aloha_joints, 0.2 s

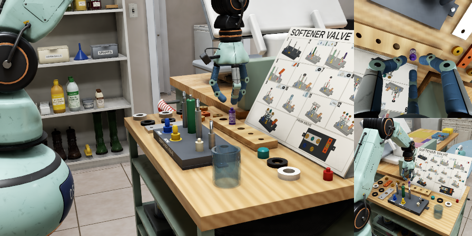R joints -16 29 92 -3 52 -70, 505 142 95, 0 0 -100, 5 100 0, 28, tips 0 -22 147, 19 11 147, -19 11 147. Torso joints 286. Base. Camera 174 -890 340, 16 95 -26, 98 -19 -5
[-0.271, 0.514, 1.607, -0.047, 0.903, -1.220, 0.20, 0.000, -0.022, 0.147, 0.019, 0.011, 0.147, -0.019, 0.011, 0.147, 0.286, 0.000, 0.000, 0.000]

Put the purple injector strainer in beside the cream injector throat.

[-0.271, 0.513, 1.614, -0.044, 0.893, -1.224, 0.20, 0.000, -0.022, 0.147, 0.019, 0.011, 0.147, -0.019, 0.011, 0.147, 0.286, 0.000, 0.000, 0.000]
